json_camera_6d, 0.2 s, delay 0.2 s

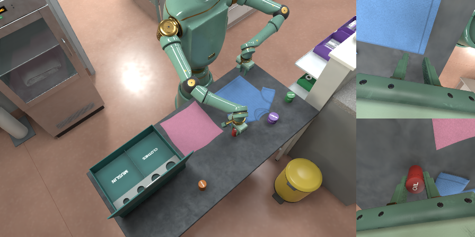R 334 73 1501, 8 51 86, -56 -69 46, 33. L 428 -306 1698, 8 51 86, -63 -65 44, 31. Base. Camera 1398, -8 -50 -86
{"right": {"position": [0.334, 0.073, 1.501], "rotation": [-0.826, 0.512, -0.234, -0.558, -0.689, 0.462], "gripper": 0.033}, "left": {"position": [0.428, -0.306, 1.698], "rotation": [-0.777, 0.570, -0.269, -0.626, -0.646, 0.438], "gripper": 0.031}, "base": [0.000, 0.000, 0.000]}

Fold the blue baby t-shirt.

{"right": {"position": [0.335, 0.073, 1.502], "rotation": [-0.826, 0.512, -0.234, -0.558, -0.689, 0.462], "gripper": 0.059}, "left": {"position": [0.428, -0.306, 1.698], "rotation": [-0.777, 0.570, -0.269, -0.626, -0.646, 0.437], "gripper": 0.031}, "base": [0.000, 0.000, 0.000]}
